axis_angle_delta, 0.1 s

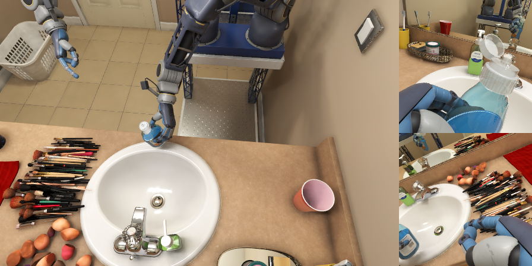R 526 -488 275, 17 88 -45, 80 -39 -46, 0, tips 27 65 79, 25 92 102, 5 33 54, -9 32 49. L 697 -256 131, 55 -59 -59, -69 -72 8, 34, tips 10 -15 104, 18 -60 105, 4 -62 105, -10 -63 102. Camera 1031 -72 778, -48 -4 -87, -9 100 0

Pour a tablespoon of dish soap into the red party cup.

right position: 0.0 0.0 0.0; rotation: -0.92 -0.33 -0.23 0.1; thumb: 0.0 0.0 0.0; index: 0.0 0.0 0.0; middle: 0.0 0.0 0.0; ring: 0.0 0.0 0.0
left position: 0.3 5.2 0.3; rotation: 0.48 0.53 0.70 7.1; gripper: 1.8; thumb: 0.6 -3.5 -1.2; index: -0.1 1.7 -0.5; middle: 0.0 1.1 -0.3; ring: 0.0 0.5 -0.1
